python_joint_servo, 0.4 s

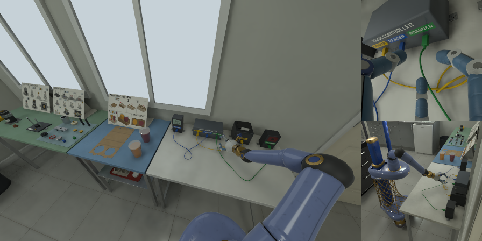R joints 46 59 41 106 -45 -22 149, 695 -17 98, 80 37 -47, -25 -50 -83, 47, tips 0 -32 147, 27 15 147, -27 16 147. Torso joints 542. Base. Camera 24 168 779, 77 16 -62, 20 -98 0
arm.servo_j([0.798, 1.031, 0.714, 1.845, -0.790, -0.386, 2.594])
arm.gripper.move(0.047)
arm.move_thumb(0.000, -0.032, 0.147)
arm.move_index(0.027, 0.015, 0.147)
arm.move_middle(-0.027, 0.016, 0.147)
torso.move(0.542)
base.move(0.000, 0.000, 0.000)

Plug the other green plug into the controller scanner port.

arm.servo_j([0.887, 0.776, 0.865, 1.964, -0.644, -0.028, 2.608])
arm.gripper.move(0.066)
arm.move_thumb(0.000, -0.041, 0.147)
arm.move_index(0.035, 0.021, 0.147)
arm.move_middle(-0.035, 0.020, 0.147)
